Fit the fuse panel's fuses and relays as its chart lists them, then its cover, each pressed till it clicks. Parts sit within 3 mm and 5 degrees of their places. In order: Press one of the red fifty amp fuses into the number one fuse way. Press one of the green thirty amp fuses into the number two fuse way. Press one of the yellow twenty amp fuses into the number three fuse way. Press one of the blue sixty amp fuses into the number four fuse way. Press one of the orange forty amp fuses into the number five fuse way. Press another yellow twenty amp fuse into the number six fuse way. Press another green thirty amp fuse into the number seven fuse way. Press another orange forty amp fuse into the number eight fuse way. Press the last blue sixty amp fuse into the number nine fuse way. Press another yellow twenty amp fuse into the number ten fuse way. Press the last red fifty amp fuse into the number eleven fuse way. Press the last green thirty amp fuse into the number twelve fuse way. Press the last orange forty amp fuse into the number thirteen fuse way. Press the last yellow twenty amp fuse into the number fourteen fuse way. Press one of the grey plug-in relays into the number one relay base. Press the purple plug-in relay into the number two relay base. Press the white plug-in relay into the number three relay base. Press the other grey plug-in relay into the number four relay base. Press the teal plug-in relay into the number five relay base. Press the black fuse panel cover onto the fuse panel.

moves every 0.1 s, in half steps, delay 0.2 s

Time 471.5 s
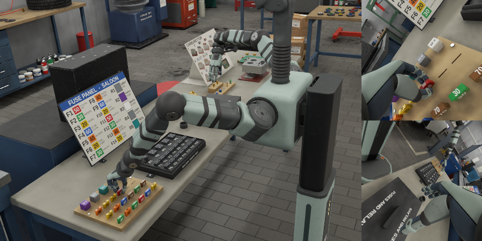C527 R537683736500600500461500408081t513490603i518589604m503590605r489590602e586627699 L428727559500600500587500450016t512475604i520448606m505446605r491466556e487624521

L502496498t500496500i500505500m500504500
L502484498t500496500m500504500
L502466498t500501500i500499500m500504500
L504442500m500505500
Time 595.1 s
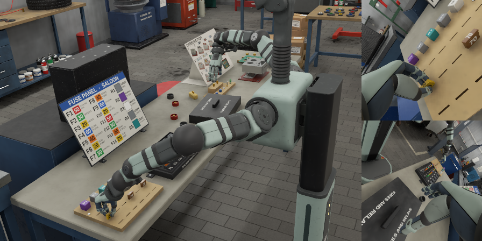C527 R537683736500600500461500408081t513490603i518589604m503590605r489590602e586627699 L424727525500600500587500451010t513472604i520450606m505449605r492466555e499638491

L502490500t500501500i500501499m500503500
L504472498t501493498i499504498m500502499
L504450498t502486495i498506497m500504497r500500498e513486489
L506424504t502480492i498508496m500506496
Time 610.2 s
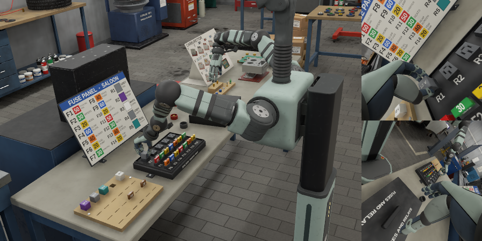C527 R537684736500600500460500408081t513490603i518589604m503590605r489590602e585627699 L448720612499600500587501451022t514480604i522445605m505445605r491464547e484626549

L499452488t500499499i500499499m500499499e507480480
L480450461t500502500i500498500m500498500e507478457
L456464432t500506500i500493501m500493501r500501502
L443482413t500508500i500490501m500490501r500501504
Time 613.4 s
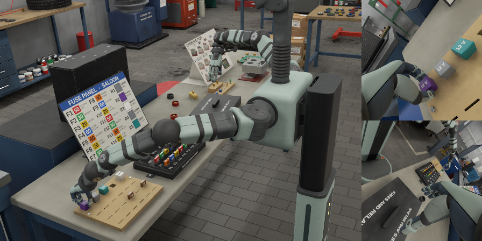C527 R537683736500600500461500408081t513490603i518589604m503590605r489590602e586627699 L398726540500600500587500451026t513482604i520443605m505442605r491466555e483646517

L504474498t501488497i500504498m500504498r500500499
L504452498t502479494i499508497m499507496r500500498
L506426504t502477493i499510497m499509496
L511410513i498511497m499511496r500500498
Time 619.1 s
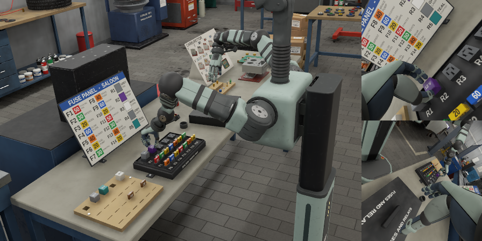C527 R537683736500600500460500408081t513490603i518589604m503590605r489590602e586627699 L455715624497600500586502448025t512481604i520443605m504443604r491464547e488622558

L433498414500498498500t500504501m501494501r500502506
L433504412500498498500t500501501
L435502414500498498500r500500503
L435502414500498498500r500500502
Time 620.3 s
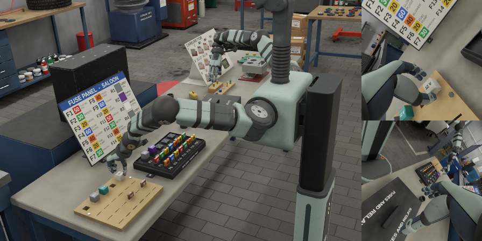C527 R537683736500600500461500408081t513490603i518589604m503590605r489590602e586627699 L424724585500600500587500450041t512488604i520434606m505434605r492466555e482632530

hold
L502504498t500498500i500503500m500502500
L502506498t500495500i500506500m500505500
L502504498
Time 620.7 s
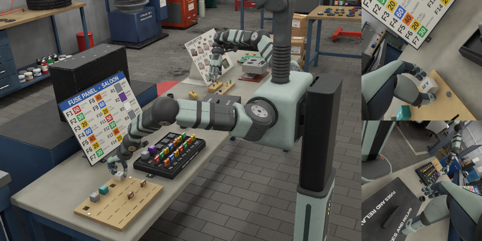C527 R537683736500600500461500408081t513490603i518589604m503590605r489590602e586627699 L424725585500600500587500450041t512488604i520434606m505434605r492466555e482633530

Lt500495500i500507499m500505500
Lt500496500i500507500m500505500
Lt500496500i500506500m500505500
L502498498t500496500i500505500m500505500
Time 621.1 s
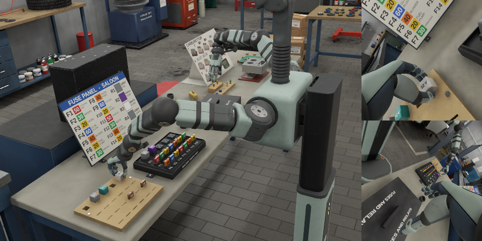C527 R537683736500600500461500408081t513490603i518589604m503590605r489590602e586627699 L424726585500600500587500451031t512483604i520440606m505439605r492466555e482633530

L502492498t500501500i500500499m500505500
L502476498t500499500i500502500m500501500
L502456498t501489498i499506499m500503499
L504428502t502480495i498511497m500506497r500500498
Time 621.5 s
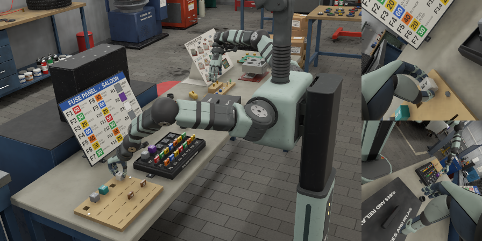C527 R537683736500600500461500408081t513490603i518589604m503590605r489590602e586627699 L424726585500600500587500451025t512482605i520444606m505444606r492466555e482633530

L510412507t503475492i498513496m499510496
L528426532r500500497
L546452559i498514496m499511496
L557476577r500500498
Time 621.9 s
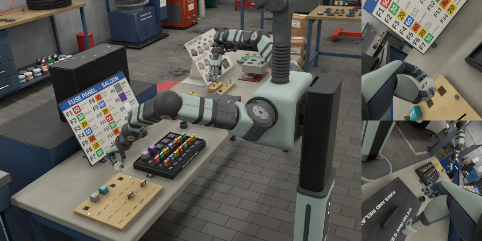C527 R537683736500600500461500408081t513490603i518589604m503590605r489590602e586627699 L425712586500600500587500451023t512480604i520445606m505444605r492466554e485625528

L561490583r500500498e499490558
L563496582
L563498580i498514495m500510496r500500498
L565498580
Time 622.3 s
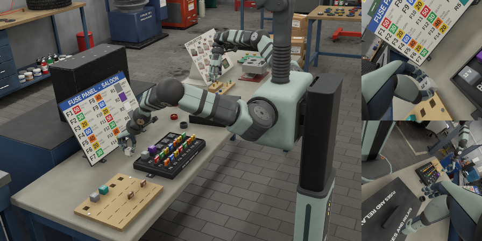C527 R537683736500600500461500408081t513490603i518589604m503590605r489590602e586627699 L436705601500600500587500451022t512480604i520445606m505445605r492466551e487619537

L563496580502500502500t502476493r500499498
L563496582
L563500580
L554518569r500499499
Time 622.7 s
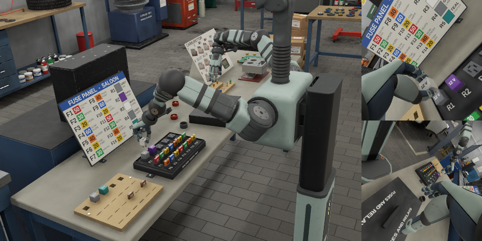C527 R537683736500600500461500408081t513490603i518589604m503590605r489590602e586627699 L450705619499600500587501451022t512480604i520446606m505445605r492466549e489617552

L539536552
L522546527e496538540
L508544506
L502528496
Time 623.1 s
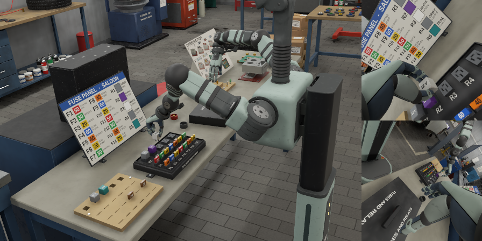C527 R537683736500600500460500408081t513490603i518589604m503590605r489590602e586627699 L461709635499600500587501451022t511480605i520446606m505445605r492465548e492619568

hold
hold
hold
L500500498500496500500
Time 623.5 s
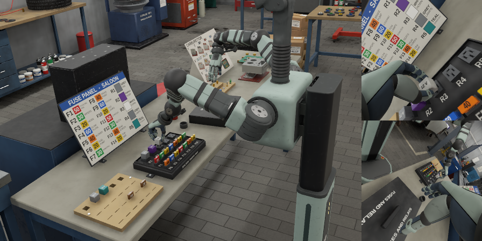C527 R537683736500600500461500408081t513490603i518589604m503590605r489590602e586627699 L462715636499600501587501451022t511480605i520446606m505445605r492464548e491623570

L498502500502490500500
L500504500
L502508498
L502510496
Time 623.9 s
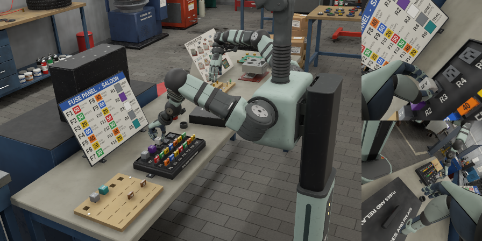C527 R537683736500600500460500408081t513490603i518589604m503590605r489590602e586627699 L462716636499600501589501454022t511480605i520446606m505445605r492464548e491624571

L502510496
L502508498
hold
hold
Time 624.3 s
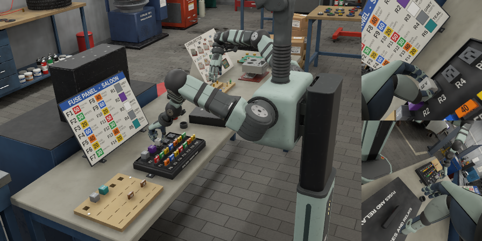C527 R537683736500600500461500408081t513490603i518589604m503590605r489590602e586627699 L462717636499600502589502455022t511480605i520446606m505445605r492464548e491625572

L500506496
L502508496t505470488i498516494m500512494
L502518494t508455475i497524489m499521489
L502528494t510448463i495530484m499526485
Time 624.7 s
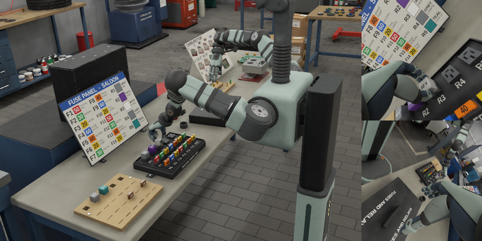C527 R537683736500600500461500408081t513490603i518589604m503590605r489590602e586627699 L462717637499600502589502454022t511480605i520446606m505445605r492464548e491625572

L500532494
L500538492t510449463
L500536494498500498500m499526485r500499499
hold
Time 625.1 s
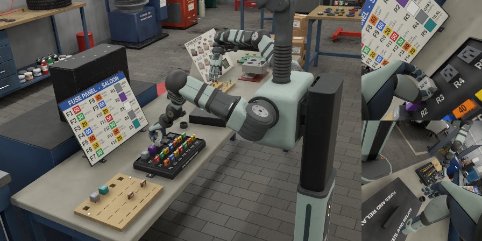C527 R538683736500600500461500408081t513490603i518589604m503590605r489590602e586627699 L462719636498600502589503455021t511479604i520446606m505445604r492464548e491626573

hold
L502514494t504468487i497516494m500514494
L502500494t500499500i500500501m500500501r500501501
L502496496t500501500i500499500
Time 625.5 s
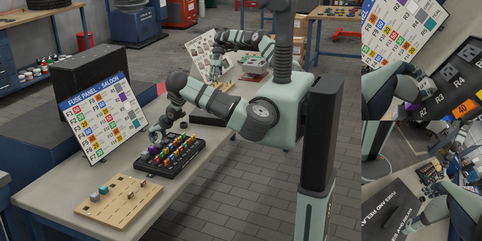C527 R538683736500600500461500408081t513490603i518589604m503590605r489590602e585627699 L462720636498600502589503455021t511480604i520447605m505446604r492463547e491627573

L504492494m499499500
L504472492t500499499i500499499
L497452486i500499500m500499499
L477452457t500504500i500496500m500496499
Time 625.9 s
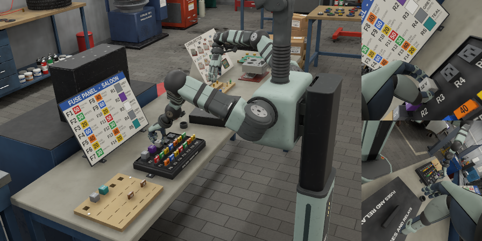C527 R537684736500600500460500408081t513490603i518589604m503590605r489590602e586627699 L461719636499600501589501455026t511483604i521445606m505444605r492464548e491626572

L454468427t501506500i500492500m500491500r500501503e480482427
L441486409t501507501i500490500m500489501r500501504e475496415
L436498404500502500500t501504501m500493501r500501505e477504415
L438502404t501501501i499497500m500498501r500501505e483506417
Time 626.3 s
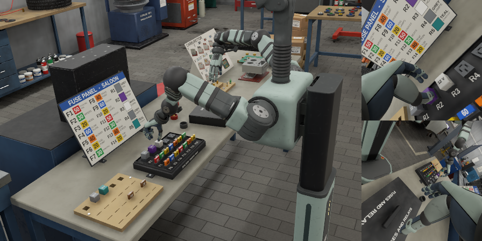C527 R538683736500600500460500408081t513490603i518589604m503590605r489590602e586627699 L457710628499600501589502455032t511485604i521441606m505439604r492465548e490620562

L440500405500502500500m500501500e487508419
L440500403e491512422
L438500404500502500500r500500501e496514428
L438502404e498518434
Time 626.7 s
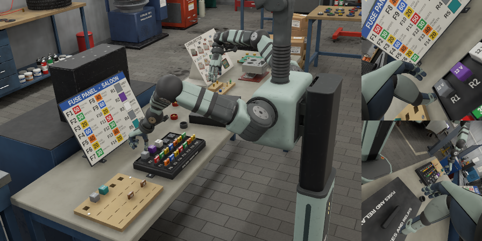C527 R537683736500600500461500408081t513490603i518589604m503590605r489590602e586627699 L443711608499600501589501453042t512488605i520434606m505433606r492466554e486620543

L438502405e500520440
L438502405498500500500e503520448
L440502405498502498500
L440500405
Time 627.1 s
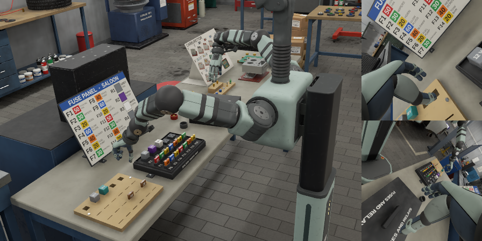C527 R537683736500600500461500408081t513490603i518589604m503590605r489590602e586627699 L429711587499600501588501453041t513488605i520434606m505434605r492466555e486623527

L440500405
L440502405
L443508409500502500500
L456534431
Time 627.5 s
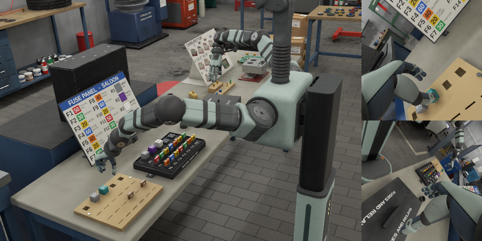C527 R537683736500600500460500408081t513490603i518589604m503590605r489590602e586627699 L416711567500600500588500452041t513488605i520434606m505434605r492466555e487627518

L473562456
L489564481
L498550496
L504526500
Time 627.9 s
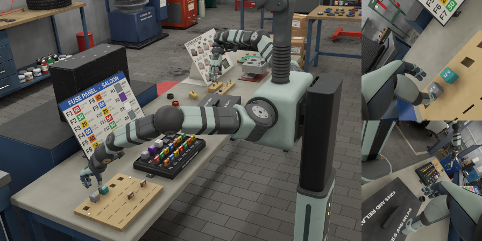C527 R537683736500600500460500408081t513490603i518589604m503590605r489590602e586627699 L406719551501600500587499451041t513488605i520434606m505434605r492466555e485635517

L504508500
L504498500
hold
Lt500498500i500502500m500502500
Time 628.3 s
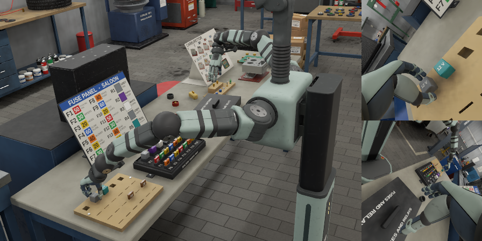C527 R537683736500600500461500408081t513490603i518589604m503590605r489590602e586627699 L405726551500600500587500451041t513488605i520434606m505434605r492466555e483640518

L500500500t500495500i500506500m500505500
hold
L502500500t500495500i500506500m500505500
Lt500495500i500506500m500505500
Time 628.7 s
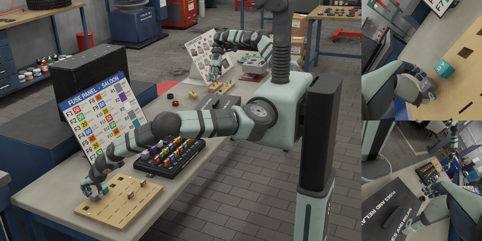C527 R537683736500600500460500408081t513490603i518589604m503590605r489590602e586627699 L405726551500600500587500451037t513486605i520436606m505436605r492466555e483640518

Lt500495500i500506500m500505500
Lt500495500i500506500m500505500
L502496498t500499500i500501500m500505500
L502492498t500493498i500504499m500502499
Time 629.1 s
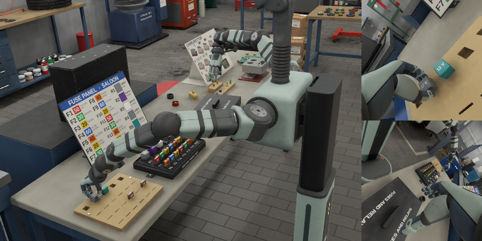C527 R537683736500600500461500408081t513490603i518589604m503590605r489590602e586627699 L405726551500600500587500451026t513481605i520443606m505442605r492466555e483640518

L502474498t501483495i499508497m500505497r500500498
L502450500t502475492i499512496m500509496
L506424504t503475492i498512496m500510496r500500497
L513408513i498513496m500511496e515454491
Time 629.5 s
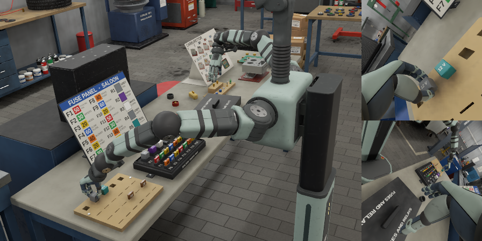C527 R537683736500600500461500408081t513490603i518589604m503590605r489590602e586627699 L405724551500600500587500451024t512480605i520444606m505443605r492466555e484639518

L528424540r500500498
L548454569r500500498
L557480585
L559494591r500500498
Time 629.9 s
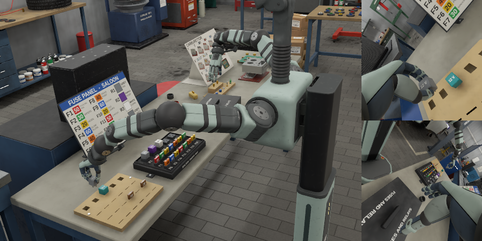C527 R537683736500600500461500408081t513490603i518589604m503590605r489590602e586627699 L408708555500600500587500451022t512479605i520445606m506444605r492466552e487629515

L562498593
L563498588r500499498
L563496590e495486546
L561496591500500502500
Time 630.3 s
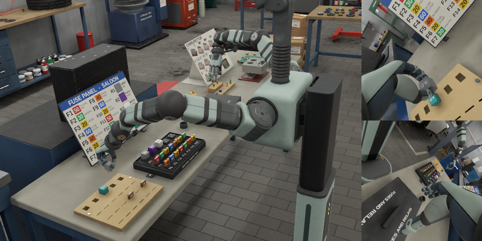C527 R537683736500600500461500408081t513490603i518589604m503590605r489590602e586627699 L420706574500600500587500451022t512479605i520445606m506444605r492466550e488623521

L561500589r500499499
L561500591
L561498591502500500500
L561496589
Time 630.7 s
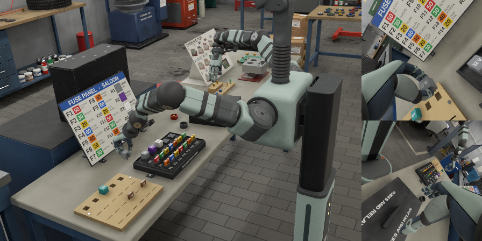C527 R537683736500600500461500408081t513490603i518589604m503590605r489590602e586627699 L433705594499600500587501451022t512479605i520445606m506444605r492465548e487619532

L561498589
L561498589e509502584
L561498589e513506585
L559498589e519506587
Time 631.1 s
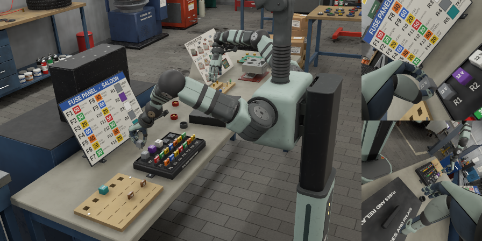C527 R537683736500600500461500408081t513490603i518589604m503590605r489590602e586627699 L446705614499600501587501451022t512479605i520445606m506444605r492464548e489616548

L559498589e525508587
L559500585e529514586
L555516575e527524579
L544534560t504476492r500499499
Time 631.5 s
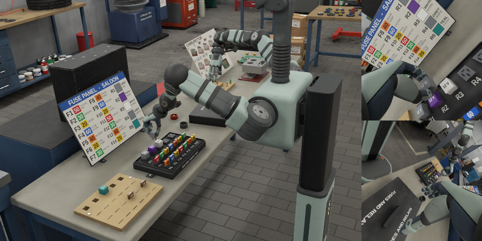C527 R537683736500600500461500408081t513490603i518589604m503590605r489590602e586627699 L459705635499600501587501451022t512479605i520445606m506444605r492464548e493617566

L524544533502500502500
L507546510
L500530498
hold
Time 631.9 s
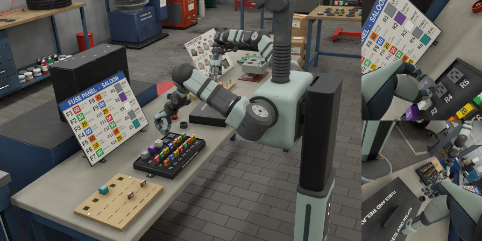C527 R537683736500600500461500408081t513490603i518589604m503590605r489590602e586626699 L468711648499600501587501451022t513479605i520444606m506444605r492464547e497622580

L502498496500500500500
hold
hold
L500500496
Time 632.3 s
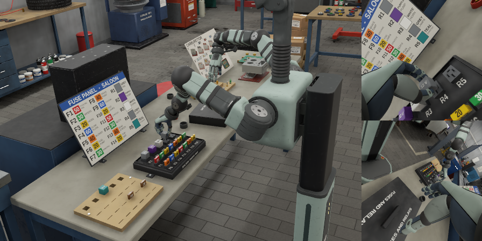C527 R537683736500600500461500408081t513490603i518589604m503590605r489590602e586626699 L468715648499600501587502451022t514479605i520444606m506444605r492463547e497625581

L500502494498498500500
L502506494
L502510498
L502512498
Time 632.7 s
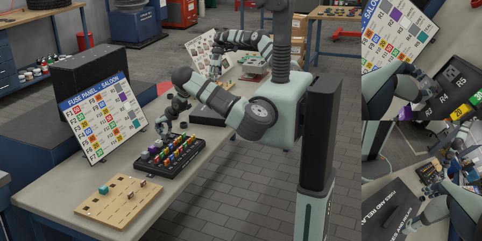C527 R537683736500600500460500408081t513490603i518589604m503590605r489590602e586626699 L468716648499600500588501452022t514479605i520444606m506444605r492463547e497625582

L502510496
L502508496
hold
hold
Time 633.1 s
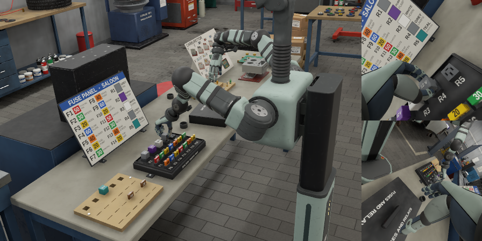C527 R537683736500600500461500408081t513490603i518589604m503590605r489590602e586626699 L468717648498600500588502452022t514479605i520444606m506444605r492463547e497626582

L502518496t503471489i498516495m499513495
L502528494t506456475i496525489m499521489r500501501
L502534492t508449463i495530485m498526485
L502538492t508449462
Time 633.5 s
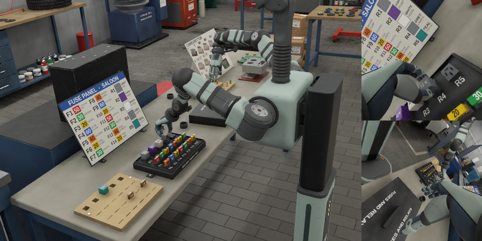C527 R537683736500600500461500408081t513490603i518589604m503590605r489590602e586627699 L468718648498600500588502452022t514479604i520445606m506444605r492463547e497627583

L502536492m503525486
L502530494r500499499
hold
hold
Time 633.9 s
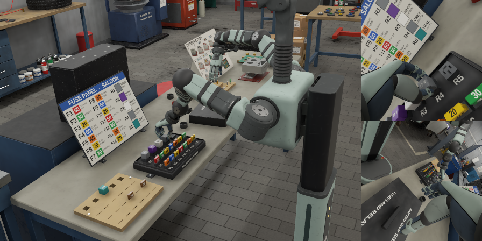C527 R538683736500600500461500408081t513490603i518589604m503590605r489590602e585627699 L468720648498600501588503452021t513478604i521445605m505445604r492464548e497629583

L502512496t503469487i497516494m500514494
L502500494t501500500i500501500m500501500r500501501
L502498496t500501500i500499500m500500499
L504494496m500499500
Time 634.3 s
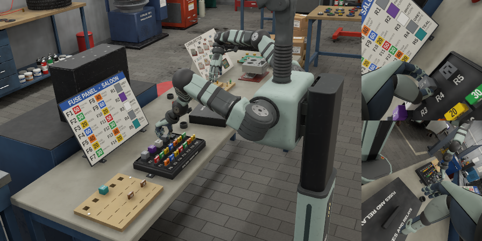C527 R537683736500600500461500408081t513490603i518589604m503590605r489590602e585627699 L468720648498600500588502452022t513479604i522445605m505444604r492463547e497628583

L504474494t499499500i500499500m500499500
L499454488i500499500m500499500
L482452465t500503500i500496500m500496500
L462462440t500506500i499493500m500491501r500501504
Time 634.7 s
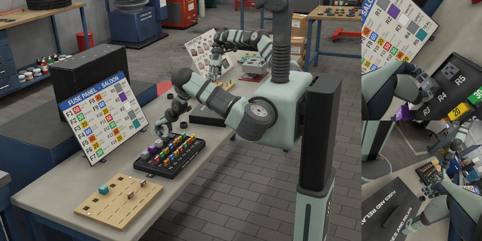C527 R537683736500600500461500408081t513490603i518589604m503590605r489590602e586627699 L468717647499600500588501452026t513481604i522443606m505442605r492464548e497626582

L449480421t500507500i499492500m500490501r500502505e468484426
L445494413m500494500r500502505
L443500411t500502500i499497500m500498500r500500504
L443500413m500501500r500500503
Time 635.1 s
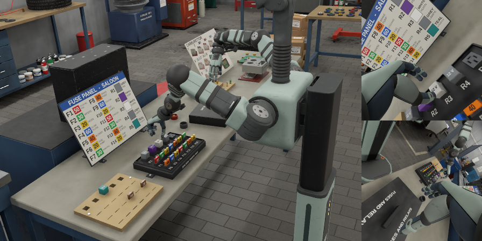C527 R537683736500600500461500408081t513490603i518589604m503590605r489590602e586626699 L460710634499600500588501452039t513487604i521436606m505434605r492466552e493620570

L445500413
L445500411500502500500
L443502411
L443502411e488516427
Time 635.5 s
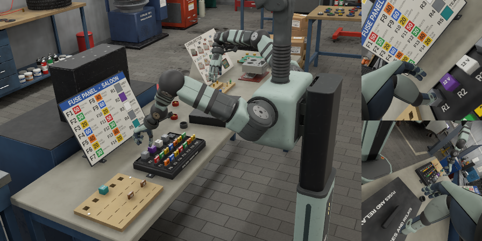C527 R537683736500600500460500408081t513490603i518589604m503590605r489590602e586627699 L447710616499600500588501452041t513488604i520434606m505434605r492466555e488619554

L443502411
L443500411
L445500413500500498500
L445500413
